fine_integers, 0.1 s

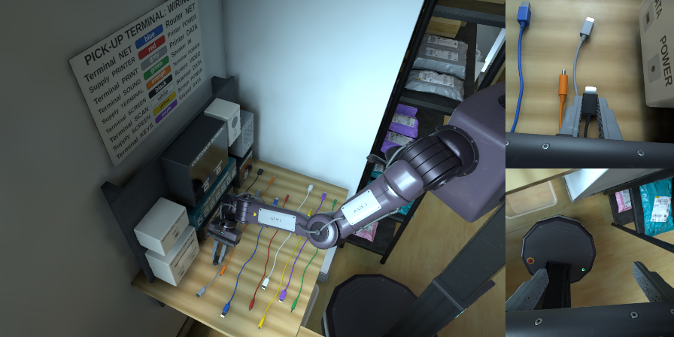R 263 -20 109, 2 -17 -99, 35 -92 16, 110. L 391 636 21, -30 49 -82, 85 53 0, 19. Base. Camera -182 835 1110, 59 -35 -73, -51 -86 0
26331,-1994,10913,29245,5370,-155,11000,39124,63617,2077,-12444,-22596,-3983,1882,0,0,0

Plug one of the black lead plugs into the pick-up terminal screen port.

26299,-2001,10941,29252,5370,-144,11000,38366,62336,4058,-13507,-22124,-4278,0,1,-7,-2
